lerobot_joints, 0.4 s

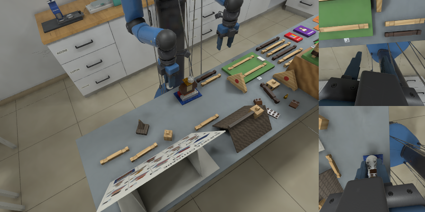R joints -14 -14 124 0 -110 87, 334 -151 160, 1 0 -100, -96 -29 0, 25. L joints -2 -46 139 0 -94 2, 165 213 151, 0 0 -100, 0 -100 0, 50. Torso joints 747. Base. Camera 892 -285 750, -60 7 -80, 26 96 -11
{"right_j1.pos": -14.4, "right_j2.pos": -13.7, "right_j3.pos": 123.6, "right_j4.pos": -0.3, "right_j5.pos": -109.7, "right_j6.pos": 87.2, "right_grip.pos": 26, "left_j1.pos": -1.6, "left_j2.pos": -45.7, "left_j3.pos": 139.3, "left_j4.pos": 0.0, "left_j5.pos": -93.6, "left_j6.pos": 1.7, "left_grip.pos": 53, "t1.pos": 747.0, "forward.pos": 0.0, "left.pos": 0.0, "turn_left.pos": 0.0}

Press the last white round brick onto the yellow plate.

{"right_j1.pos": -30.6, "right_j2.pos": -10.8, "right_j3.pos": 123.5, "right_j4.pos": -0.2, "right_j5.pos": -112.7, "right_j6.pos": 108.6, "right_grip.pos": 0, "left_j1.pos": -1.7, "left_j2.pos": -45.8, "left_j3.pos": 139.3, "left_j4.pos": 0.1, "left_j5.pos": -93.6, "left_j6.pos": 1.8, "left_grip.pos": 53, "t1.pos": 746.9, "forward.pos": 0.0, "left.pos": 0.0, "turn_left.pos": 0.0}
